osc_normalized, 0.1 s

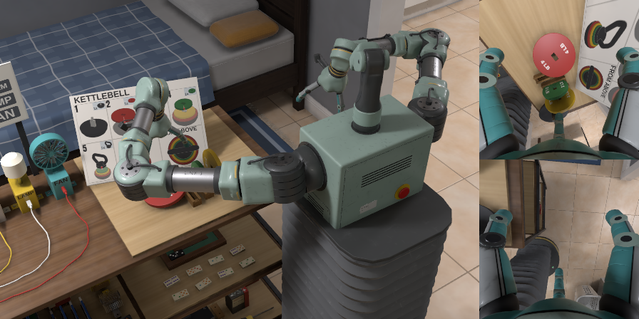R 465 -201 1050, 37 1 -93, -38 -91 -16, 142, tips 0 -84 146, 72 42 146, -73 42 146. L 533 366 1038, 19 0 -98, 95 23 19, 142, tips 0 94 139, 79 -46 141, -80 -46 140. Base. Camera -861 787 2202, 68 -34 -65, -48 -88 -4

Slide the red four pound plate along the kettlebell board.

[0.000, 0.000, 0.000, 0.000, 0.000, 0.000, -1.00, 0.000, 0.000, 0.000, 0.000, 0.000, 0.000, 0.000, 0.000, 0.000, 0.014, 0.005, -0.101, -0.069, 0.058, 0.042, -1.00, 0.000, 0.030, -0.011, 0.028, -0.016, -0.008, -0.037, -0.020, -0.011, 0.000, 0.000, 0.000]
